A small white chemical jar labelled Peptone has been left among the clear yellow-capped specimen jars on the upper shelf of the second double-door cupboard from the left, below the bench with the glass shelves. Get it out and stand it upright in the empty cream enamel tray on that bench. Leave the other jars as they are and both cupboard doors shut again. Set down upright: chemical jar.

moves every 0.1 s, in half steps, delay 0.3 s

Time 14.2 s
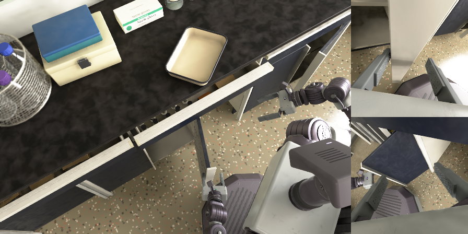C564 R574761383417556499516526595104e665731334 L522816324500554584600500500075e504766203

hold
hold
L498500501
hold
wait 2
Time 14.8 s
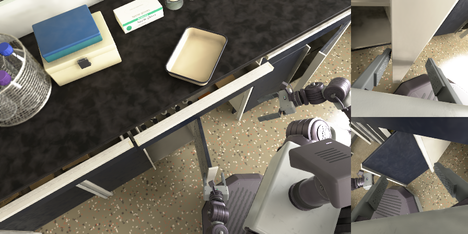C564 R574761383417556499516526595104e665731334 L523816324500554584600500500075e505766203

L498498489
L498498478
L499496456502500499500
L499492442504500500500
L484488440507500500500
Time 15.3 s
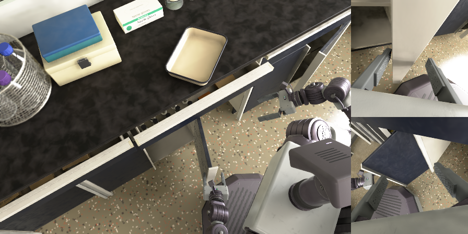C564 R574761383417556499516526595104e665731334 L523816324500554584600500500075e505766203

L465486451509500499500
L434482470512500500500
L420480488512502500500
L415478515512502500500
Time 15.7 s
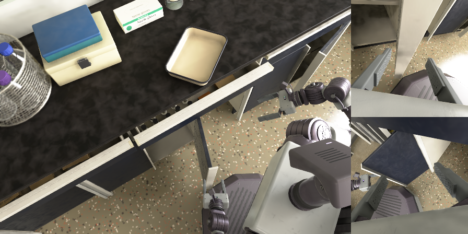C564 R574761383417556499516526595104e665731334 L522815314500552585600500500075e504762194

L424480537512502500500
L435478562514502500500
L444478577514502500500
L456474588513500499500
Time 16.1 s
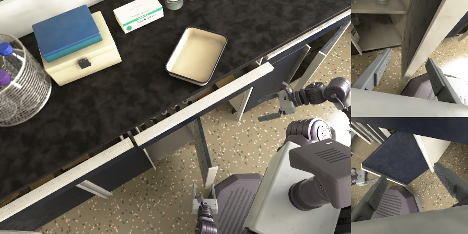C564 R573761383417556499516526595104e665731334 L508811311501546589600500500075e496755190

L466472594513500499500
L475474593514502500500
L479474591514502500500
L481478573512502500500
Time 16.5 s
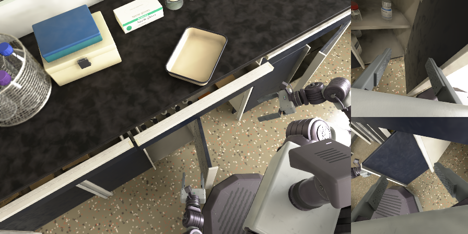C564 R573761383417556499516526595104e665731334 L497807325502538593600500499075e490757200

L488482550507500500500
L494492525
L498496508503500501500
hold
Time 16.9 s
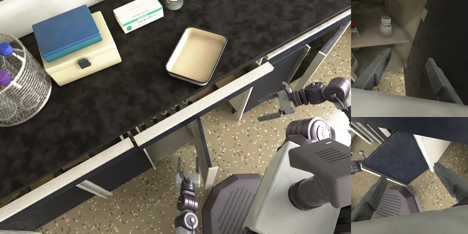C564 R573761383417556499516526595104e665731334 L493802343503529596600499497075e489761214

hold
hold
hold
hold
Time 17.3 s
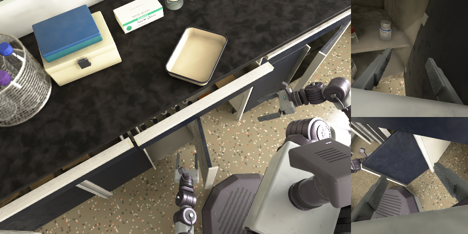C564 R573761383417556499516526595104e665731334 L492801346503527596600500497075e488762217

L503498498
hold
hold
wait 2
R501500497
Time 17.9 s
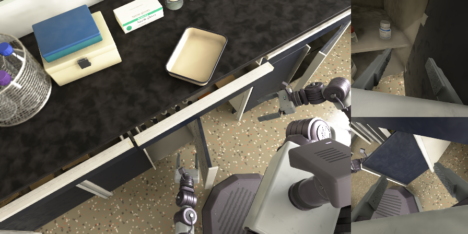C564 R573761383417556499516526595104e665731334 L492801346503527596600500497075e488762217

R501504497
R502508499e500510500 Le496506498
R500512500e500516500 Le493510497
R499516498e501520502 Le492516495
R499520498e500522500 L499496498e492516495
R501524497e500526500 Le491520494
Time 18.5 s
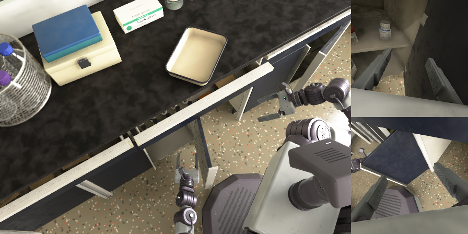C564 R574762383417556499516526595104e665732333 L492801346503527596600500497075e488762217

R502528499e500530500 Le490522495
R501530497e500534500 Le490524495
R501534497e500536500 Le488526496
R499536498e500540500 Le488528496
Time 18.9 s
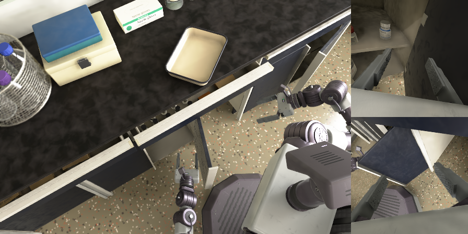C564 R573767383417556499516526595104e665736334 L492801346503527596600500497075e487765216

R500540500e500540500 L502496499e485530495
R500542500e500544500 L502496499500500500500e485532495
R502544499e500546500 Le485534498
R501546497e500546500 Le485534498
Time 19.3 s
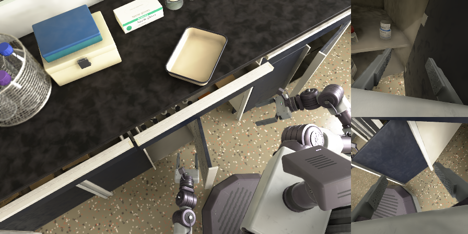C564 R573774383417556499516526595104e665743334 L492801346503527596600500497075e485770215

R501548497e499548498 Le483532499
R501550497e499548498 Le483532499
R502548499e499548498 Le482532502
R500550500e500548500 Le482532502
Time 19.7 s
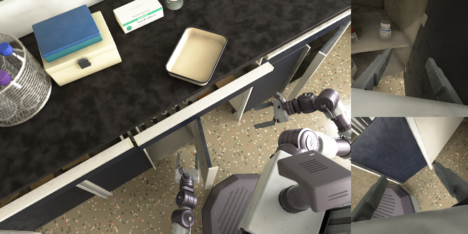C564 R573783383417556499516526595104e665752334 L492801346503528596600500497075e482777214

R500548500e500548500 Le480530503
R499548498e500548500 Le482530504
R501544497e500546500 Le482530504
R501544497e500546500 Le480530505
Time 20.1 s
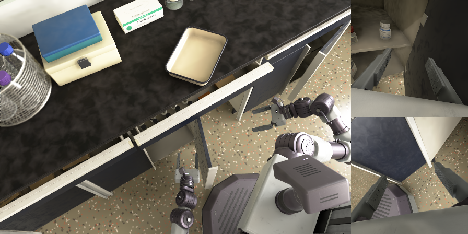C564 R573793383417556499516526595104e664761333 L492801346503528596600500497075e479783214

R502544499e500546500 Le478528506
R500542500e500546500 Le477526509
R500542500e500546500 Le477524509
R500540500e501544502 Le477522509
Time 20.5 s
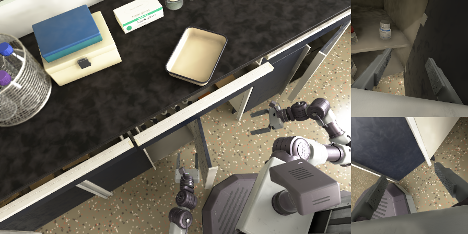C564 R573802383417556499516526595104e664770333 L492801346503528596600500497075e475789215

R502538499e501542502 L499500498e476520510
R501534497e503542501 Le474520511
R501532497e503538501 Le477516512
R499528498e501532502 L502498499e480512510
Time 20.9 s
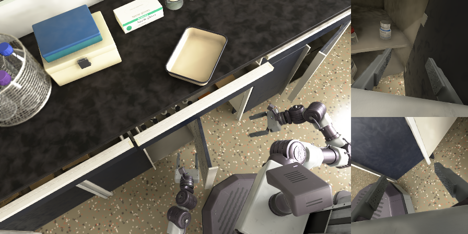C564 R573810383417556499516526595104e664779333 L492801346503527596600500497075e471793217

R500524500e500526500 Le485508509
R502522499e500522500 Le488508507
R502518499e500518500
R501514497e499514498
